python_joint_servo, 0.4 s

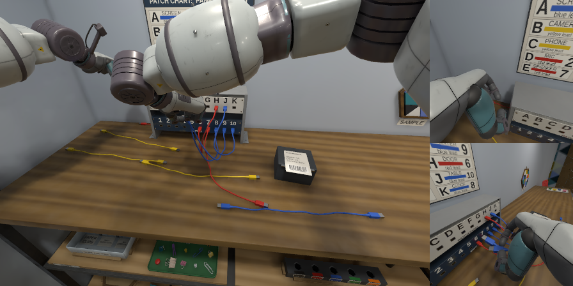R joints 151 13 -111 99 -105 100 -8, 803 38 185, 52 10 -85, 17 -99 -1, 3, tips 24 39 134, 30 68 138, 9 55 78. L joints 144 49 -103 81 -93 46 -112, 979 256 252, 19 -53 -83, -94 -34 -1, 14, tips 24 -34 133, 26 -82 135, 9 -54 93. Torso joints 287. Base. Head -5 34. Camera 264 -7 455, 83 -7 -56, -9 -100 0
right.servo_j([2.634, 0.219, -1.936, 1.729, -1.840, 1.750, -0.136])
right.gripper.move(0.003)
right.move_thumb(0.024, 0.039, 0.134)
right.move_index(0.030, 0.068, 0.138)
right.move_middle(0.009, 0.055, 0.078)
left.servo_j([2.513, 0.849, -1.791, 1.409, -1.631, 0.805, -1.952])
left.gripper.move(0.014)
left.move_thumb(0.024, -0.034, 0.133)
left.move_index(0.026, -0.082, 0.135)
left.move_middle(0.009, -0.054, 0.093)
torso.move(0.287)
base.move(0.000, 0.000, 0.000)
head.move(-0.086, 0.592)

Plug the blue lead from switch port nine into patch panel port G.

right.servo_j([2.631, 0.153, -1.986, 1.529, -1.697, 1.852, -0.012])
right.gripper.move(0.000)
right.move_thumb(0.025, 0.051, 0.129)
right.move_index(0.030, 0.055, 0.129)
right.move_middle(0.009, 0.055, 0.079)
left.servo_j([2.515, 0.848, -1.790, 1.408, -1.630, 0.806, -1.953])
left.move_index(0.025, -0.082, 0.135)
left.move_middle(0.009, -0.055, 0.092)
torso.move(0.285)
head.move(-0.085, 0.592)
